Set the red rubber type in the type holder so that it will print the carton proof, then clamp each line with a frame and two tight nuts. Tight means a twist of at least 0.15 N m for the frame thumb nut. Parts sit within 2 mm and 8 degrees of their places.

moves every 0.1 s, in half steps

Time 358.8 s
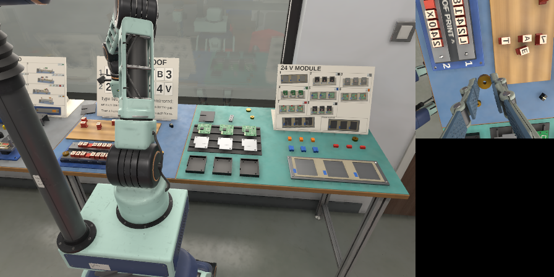C536 R414651491501600500495500600024e455536426

R372502495500476502500
R372500495502476502500
R372500495502478502500
R376500495500478500500
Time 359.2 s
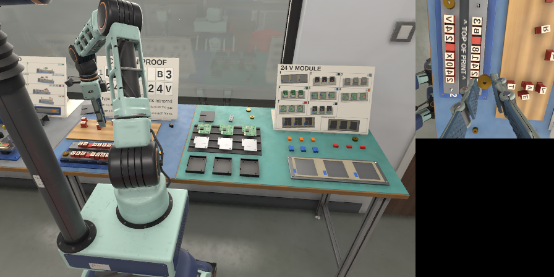C536 R385651490500600500477500597024e443542433

R376500495500478502500
R376502495502478502500
R382506494502478502500
R408524495502482500500
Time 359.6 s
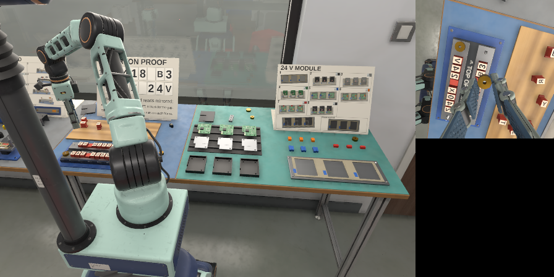C536 R360653489501600500461500592024e427552438

R436544499500488502500
R466566500
R490576501
R500564500
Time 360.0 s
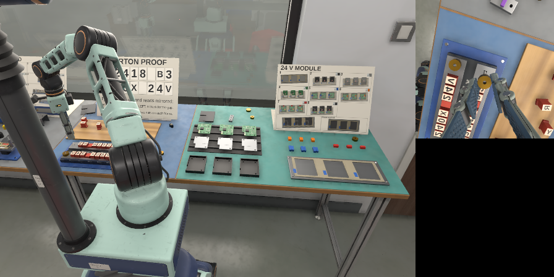C536 R353665489500600499458501591024e420561442

R502540500502500500500
R502518500
hold
hold
hold
